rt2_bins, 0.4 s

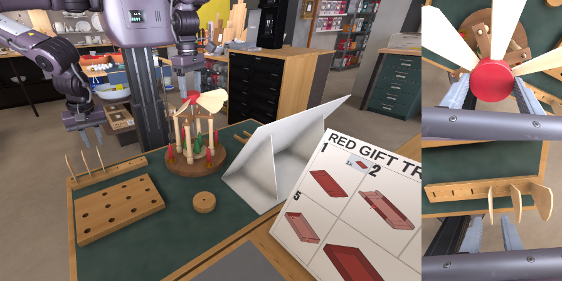R 316 -305 147, -17 0 -99, 0 -100 0, 26. L 405 27 278, 0 0 -100, 37 -93 0, 63. Base. Camera 1029 -287 483, -73 46 -50, 54 84 -3

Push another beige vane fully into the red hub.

0 128 127 93 128 128 128 194 128 128 128 128 128 128 132 128 128 128
